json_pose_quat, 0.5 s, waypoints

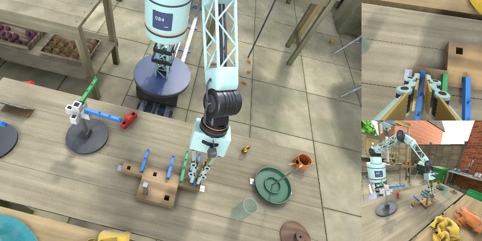R 1066 368 853, 35 0 -94, -1 -100 0, 11. Base. Camera 1386 271 1679, -56 -1 -83, -20 97 12
{"arm": {"position": [1.066, 0.368, 0.853], "rotation": [0.001, 0.984, -0.003, 0.176], "gripper": 0.011}, "base": [0.000, 0.000, 0.000]}

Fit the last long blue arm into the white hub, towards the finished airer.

{"arm": {"position": [1.065, 0.363, 0.938], "rotation": [0.001, 0.985, 0.001, 0.174], "gripper": 0.000}}
